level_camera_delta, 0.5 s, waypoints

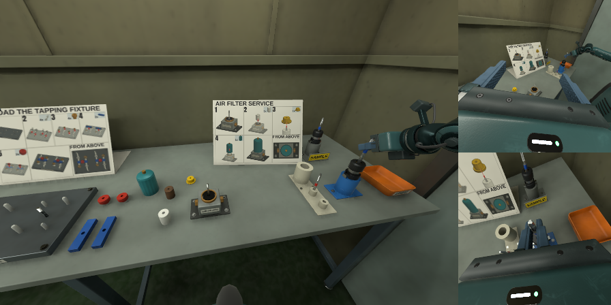R 439 252 421, -3 62 79, 100 1 3, 9. L -278 62 160, 67 7 74, 73 12 -68, 110. Base. Head 0 33. Camera 446, 0 54 84, 100 0 0

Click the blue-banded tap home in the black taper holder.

R500512500500500500491 L500500500 B500500500
